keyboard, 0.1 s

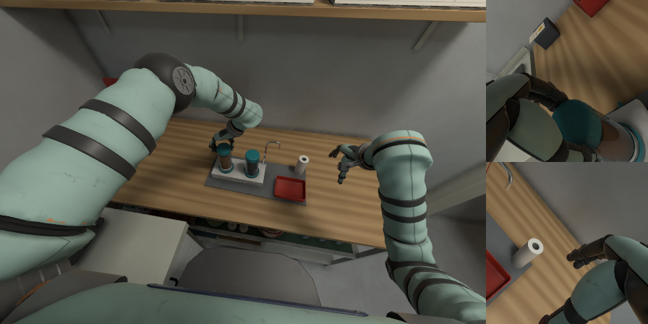R 289 412 296, 0 100 0, 10 0 99, 81, tips 13 -10 103, 18 89 104, 3 90 105. L -82 488 445, 0 100 0, 100 0 0, 49, tips 13 -7 105, 18 -69 105, 3 -70 105. Base. Head 6 50. Camera 665, 0 79 61, 100 1 0

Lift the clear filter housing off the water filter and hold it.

L> a1 r1 x15
